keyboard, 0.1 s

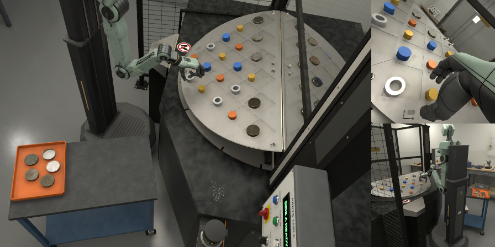R 161 1319 1276, 24 97 -6, 95 -22 23, 71, tips 19 11 149, 31 101 150, 8 101 150, -13 48 79. Base. Camera 2292, 8 81 58, 100 -9 0

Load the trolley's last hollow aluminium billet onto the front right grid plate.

> d5 r4 s17 i1 e4
